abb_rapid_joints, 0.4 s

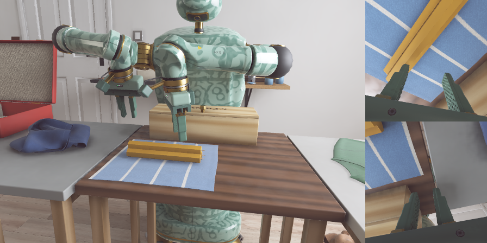R joints 122 41 -103 106 -101 113 -153, 466 -178 95, -33 0 -94, -1 -100 0, 24. L joints 107 6 -86 78 136 -123 49, 542 0 68, -12 7 -99, -91 -41 8, 56. Torso joints 151. Base. Camera 1188 120 272, -95 -17 -26, -18 98 2
T_ROB_R: MoveAbsJ [122.1,40.6,-102.8,106.4,-100.7,112.7,-152.9], vmax, fine, tool0;
T_ROB_R: g_MoveTo 23.8;
T_ROB_L: MoveAbsJ [107.1,6.4,-86.4,77.7,136.0,-123.2,48.7], vmax, fine, tool0;
T_ROB_L: g_MoveTo 55.8;
Set_torso [150.7];
Set_base [0.0,0.0,0.0];

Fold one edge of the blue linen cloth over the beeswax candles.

T_ROB_R: MoveAbsJ [116.9,36.0,-103.3,102.2,-98.4,111.9,-152.8], vmax, fine, tool0;
T_ROB_L: MoveAbsJ [112.8,12.7,-96.7,84.7,148.5,-117.2,74.9], vmax, fine, tool0;
Set_base [0.0,0.2,0.0];
